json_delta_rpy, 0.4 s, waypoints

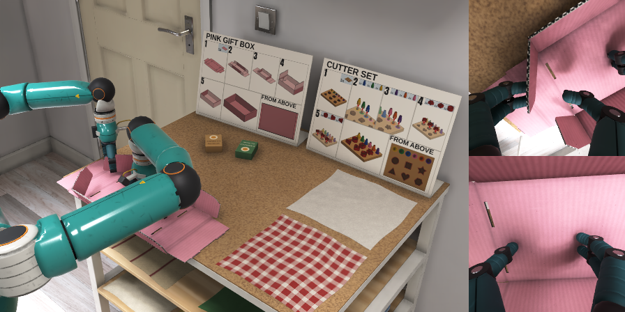R 541 -51 18, 1 1 -100, 0 100 1, 93, tips 0 -55 145, 12 53 146, -12 57 146. L 574 144 43, -9 -12 -99, -54 -83 15, 44, tips 0 31 130, 12 -30 130, -12 -30 131. Base. Camera -197 -973 897, 65 55 -53, 64 -76 0

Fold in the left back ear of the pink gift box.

{"right": {"position": {"x": 1.0, "y": -3.7, "z": -18.9}, "rotation": {"roll": -0.6, "pitch": 0.5, "yaw": -0.3}, "grip": 0.62, "thumb": {"thumb_x": 0.0, "thumb_y": 5.1, "thumb_z": 1.0}, "index": {"index_x": 0.0, "index_y": -3.7, "index_z": 1.2}, "middle": {"middle_x": 0.0, "middle_y": -5.1, "middle_z": 1.1}}, "left": {"position": {"x": -6.7, "y": -31.8, "z": 4.0}, "rotation": {"roll": 0.0, "pitch": 0.3, "yaw": 15.0}, "grip": 0.34, "thumb": {"thumb_x": 0.0, "thumb_y": 0.5, "thumb_z": -0.3}, "index": {"index_x": 0.0, "index_y": 0.4, "index_z": -0.2}, "middle": {"middle_x": 0.0, "middle_y": 0.5, "middle_z": -0.3}}, "base": {"forward": 0.1, "left": 0.0, "turn_left": 0.0}}
